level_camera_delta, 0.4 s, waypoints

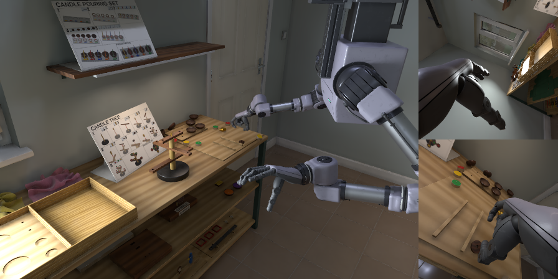R 194 749 1666, -3 100 0, -78 -2 63, 29, tips 16 17 109, 24 77 109, 5 44 74, -11 40 66, -27 38 60. L 145 542 736, -66 61 -43, 74 62 -25, 96, tips 15 12 123, 26 -105 124, 5 -106 125, -16 -106 122, -40 -102 103. Base. Camera 851, 1 44 90, 100 -1 0

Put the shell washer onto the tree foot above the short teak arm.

R527543524502500499501t500500500i500500500m500500500r500500500l500500500 L500500500500500500500t500500500i500500500m500500500 B500500500
